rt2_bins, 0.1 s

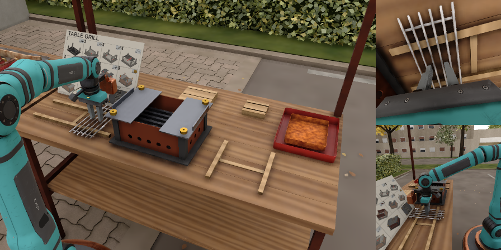R 510 289 34, 0 0 -100, -27 96 0, 30. Base. Camera -106 -711 796, 62 52 -59, 64 -77 0

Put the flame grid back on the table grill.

0 128 128 128 128 128 128 186 128 128 128
